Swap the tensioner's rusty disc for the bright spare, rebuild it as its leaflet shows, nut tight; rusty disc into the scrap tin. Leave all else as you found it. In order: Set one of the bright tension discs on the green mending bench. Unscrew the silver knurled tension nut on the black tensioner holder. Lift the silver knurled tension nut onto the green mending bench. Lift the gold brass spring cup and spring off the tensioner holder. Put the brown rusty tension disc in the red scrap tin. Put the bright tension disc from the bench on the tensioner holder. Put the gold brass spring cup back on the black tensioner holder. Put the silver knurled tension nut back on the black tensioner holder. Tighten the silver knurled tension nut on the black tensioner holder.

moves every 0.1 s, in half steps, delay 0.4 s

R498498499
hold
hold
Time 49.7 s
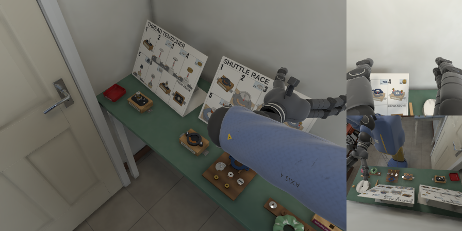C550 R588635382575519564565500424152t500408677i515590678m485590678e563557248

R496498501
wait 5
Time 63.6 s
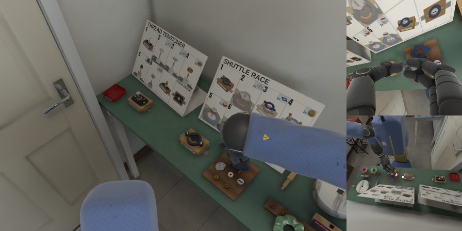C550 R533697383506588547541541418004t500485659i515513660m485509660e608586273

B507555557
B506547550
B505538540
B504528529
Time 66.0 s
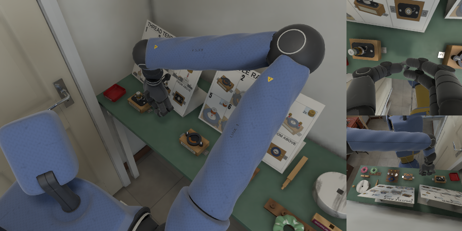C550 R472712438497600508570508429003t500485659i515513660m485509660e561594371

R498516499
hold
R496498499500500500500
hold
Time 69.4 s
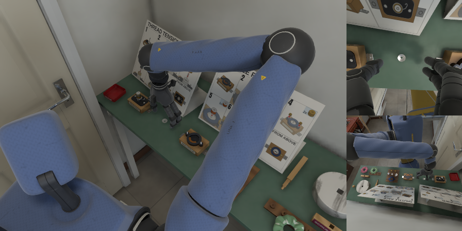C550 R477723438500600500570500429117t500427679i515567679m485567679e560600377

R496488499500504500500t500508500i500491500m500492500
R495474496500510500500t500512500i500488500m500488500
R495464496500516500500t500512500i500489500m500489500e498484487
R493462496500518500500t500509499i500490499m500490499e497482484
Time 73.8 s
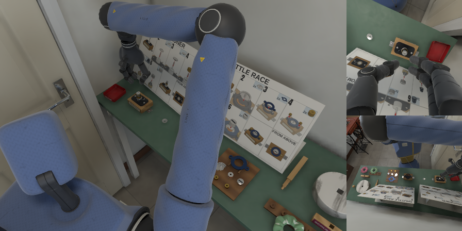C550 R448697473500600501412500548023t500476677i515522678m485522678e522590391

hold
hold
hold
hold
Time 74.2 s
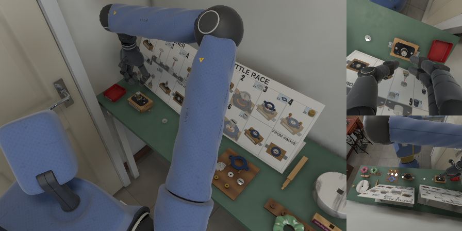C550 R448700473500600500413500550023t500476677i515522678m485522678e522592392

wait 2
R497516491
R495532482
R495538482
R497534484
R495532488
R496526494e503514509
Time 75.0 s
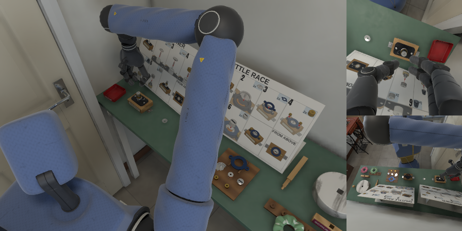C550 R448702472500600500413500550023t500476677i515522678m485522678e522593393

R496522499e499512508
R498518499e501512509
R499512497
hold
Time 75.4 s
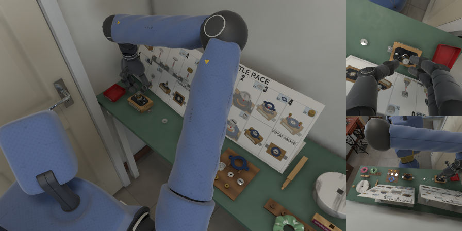C550 R447710469500600500413500550023t500476677i515522678m485522678e526597395

R498498499
hold
hold
hold
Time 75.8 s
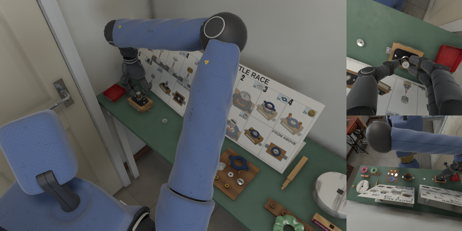C550 R447714469500600500413500550023t500476677i515522678m485522678e526599396

hold
R498498499500498500500t500506500i500495500m500495500
R498498499500496500500
R498498499500496500500t500506500i500495500m500495500
R498498499500496500500t500506500i500495500m500495500
R498498499500496500500t500506500i500495500m500495500
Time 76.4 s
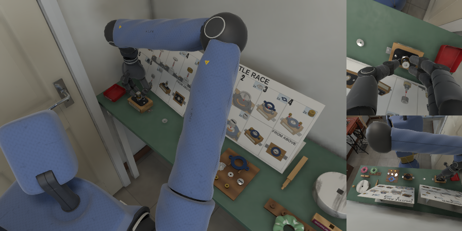C550 R447714469500600500413500550023t500476677i515522678m485522678e526599396

R498498499500494500500t500506500i500495500m500495500
R496498499500492500500t500502499i500499500m500499500
R496498499501490498500t500506497i500496498m500497498
R498498499501480498500t500510495i500493497m500494497
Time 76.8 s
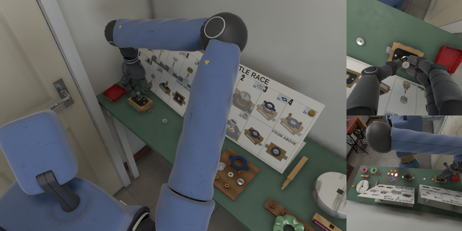C550 R447714469500600500412500547010t500484677i515517678m485517678e526599396

R498498499500464500500t500512494i500491496m500492496
R497498501500438500500e487482489
R497496501500412500500
R496496501500400500500t500511496m500493498e472468483
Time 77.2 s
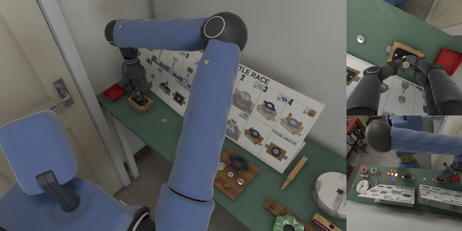C550 R447714469500600500409500542007t500485677i515515679m485515678e525598396

R496496501500398500500
R496496501500398500500e468468483
R494498500500396500500
R494498498500398500500
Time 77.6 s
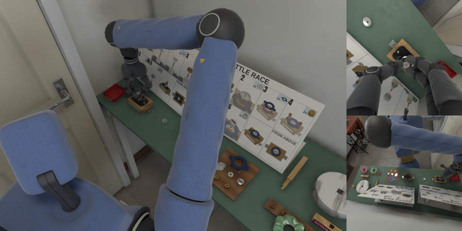C550 R447714469500600500400500498004t500487676i515514678m485514677e522594394

R494498498500398500500e462470481
R494498498500396500500
R495498496500394500500
R495498496500394500500e456470480
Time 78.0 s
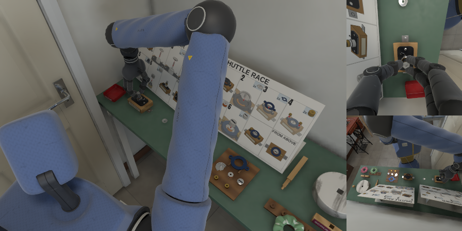C550 R447714470500600500430500428004t500486677i515513678m485513678e515586389

R495498496500392500500
R496498494500394500500
R497498495500394500500
R497498495500392500500e451476476
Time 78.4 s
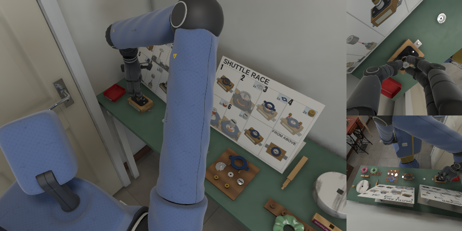C550 R446714470500600500501500400004t500486677i515513677m485513678e507580385

R500498494500392500500
R500498494500400500500
R501500496500410500500
R501498496500418500500e475494492
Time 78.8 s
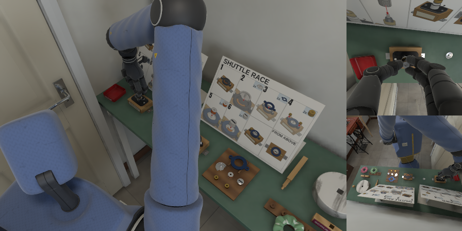C550 R446714470500600500574500432004t500486677i515513677m485513678e497573380

R501498496500418500500e487498496
R503500497500418500500e503502503
R503498497500418500500e503502503
R503498499500420500500e505502504
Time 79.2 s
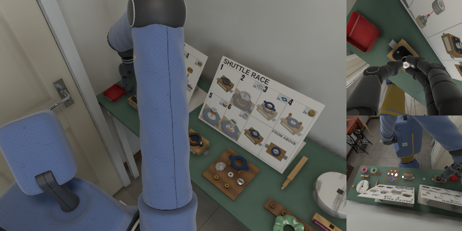C550 R445714469500600500600500502004t500486677i515513677m485513678e486569375

R503498499500420500500e503504503
R503500499500418500500t500512495i500494498e503504505
R502500501501418498500e504504506
R502498501501430498500e504504506
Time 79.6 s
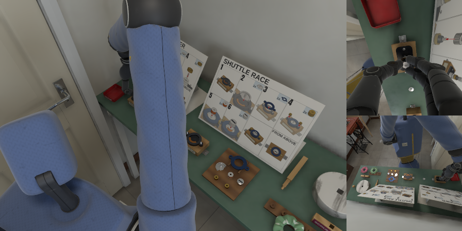C550 R446714469500600500580500560004t500486677i515513677m485513678e484568374

R502498501500462500500
R499500502500488500500
hold
hold
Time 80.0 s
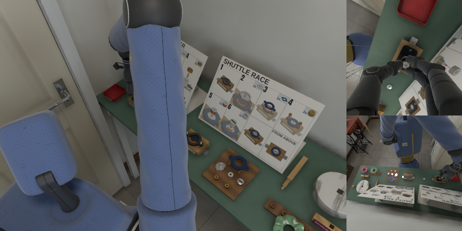C550 R446714468500600500529500596004t500486677i515513678m485513678e485568374

hold
hold
hold
R498498499502504501500t500508497i500496499m500496499
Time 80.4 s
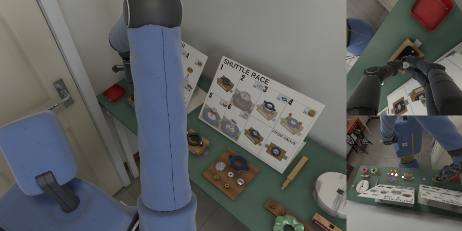C550 R446714468500600500511500599004t500486677i515513678m485513678e485568374

R498498499502506501500t500502500i500499500m500499500
R498498499500510500500t500499500i500501500m500501500
R498500499500516500500t500498500i500502500m500502500
R496500499500524500500t500497499i500504499m500503499
R496498499500536500500t500494500i500506500m500505500
R496498501500566500500t500492499i500508500m500508500
R496498501500594500500t500495499i500504500m500508500
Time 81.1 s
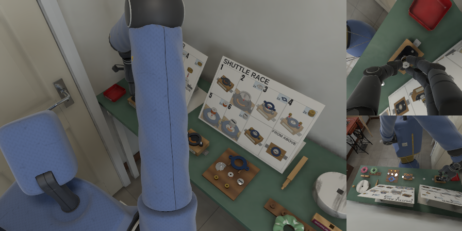C550 R446714468500600500515500599006t500485678i515514678m485514678e486568374

R496498501500606500500m500503500
R496498501500608500500
R496498501500606500500m500498500e540528527
R496498501501606498500
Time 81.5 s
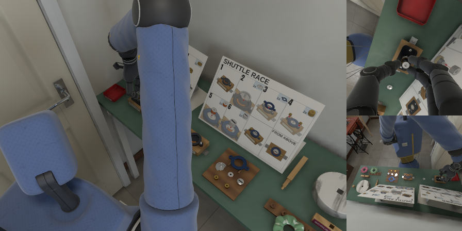C550 R446714469500600500545500589018t500479677i515520678m485519678e491570376

R497498501501608498500
R497500501500608500500
R499498502500608500500
R499498502500606500500e531536527
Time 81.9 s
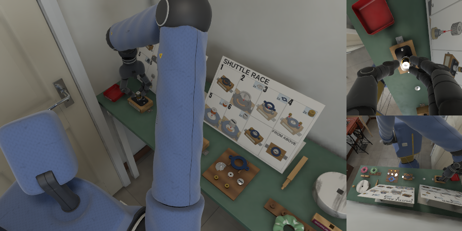C550 R445714469499600500596501529022t500477676i515522678m485522678e501575381

R499498502500604500500
R500498500500604500500
R500498500501600498500
R502498501501600498500e522534524
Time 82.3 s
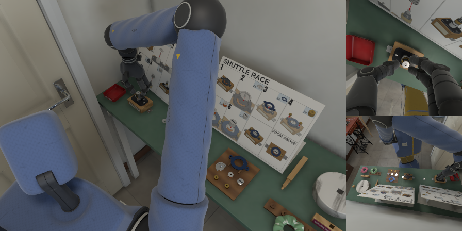C550 R445714470500600500586500449022t500477676i515522678m485521678e511583387

R500498500500602500500
R501498498500602500500e522536522
R501500498500600500500
R501498498500598500500
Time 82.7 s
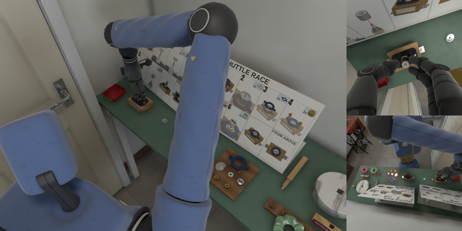C550 R446714470500600500525500403022t500477676i515522678m485521678e518590392

R501500496500596500500e517534518
R501500496498596499500
R499498496498596499500
R497498495500598500500e513532517
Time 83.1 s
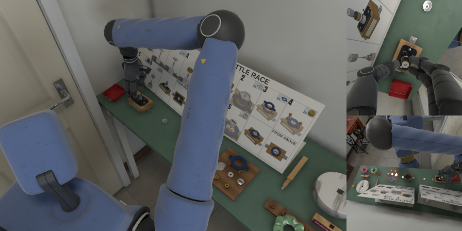C550 R447714470500600501450500414022t500477676i515522678m485521678e524598396

R497498497500596500500
R497498495500598500500
R499500496500596500500e510530514
R497500497500594500500
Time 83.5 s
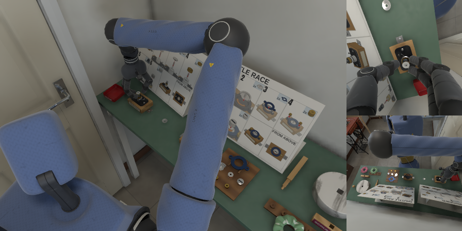C550 R447714470500600500405500470022t500477676i515522678m485521678e529605399

R495496496500588500500e503522511
R497498497500586500500e494496500
R495498496500584500500e494492498
R495498496500584500500
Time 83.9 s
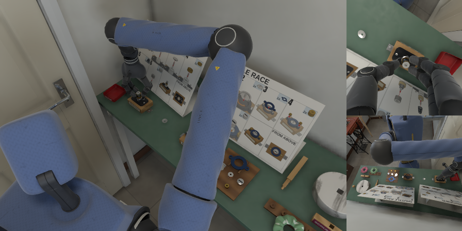C550 R447714469500600500409500542022t500477676i515522678m485521678e532611402

R496500499500588500500
R496500501500594500500e504526514
R494498498500568500500
hold
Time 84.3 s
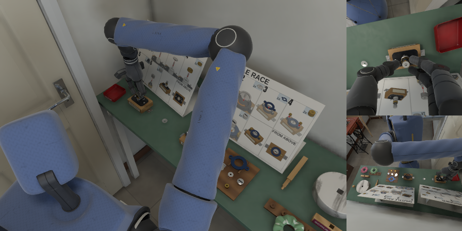C550 R447714469500600500455500589022t500477676i515522678m485521678e532612402

R496498499500504500500
R498498499
Rm500499500
Rt500504500i500496500m500496500e497494497
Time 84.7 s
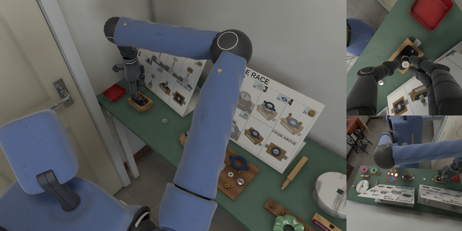C550 R446714469500600500515500599022t500477676i515522678m485521678e533616404

R498496499501496498500
Rm500496500e492482491
R498498499500496500500t500504500i500496500m500496500e493478489
R498498499500494500500i500496500m500496500e498486493
